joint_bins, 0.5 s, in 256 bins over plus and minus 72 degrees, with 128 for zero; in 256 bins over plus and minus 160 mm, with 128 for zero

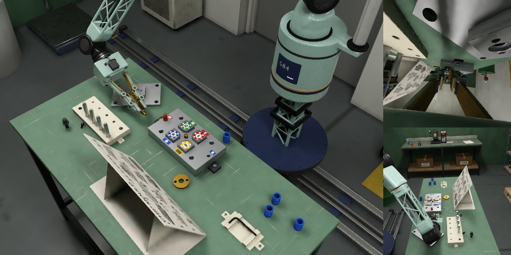R joints 35 70 74 49 89 29, 804 -236 70, 2 91 -41, -100 2 0, 15. Torso joints 167. Base. Camera 1390 741 1198, -44 -50 -75, -74 67 -1

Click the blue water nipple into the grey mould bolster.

116 104 155 121 95 134 0 128 128 128 128
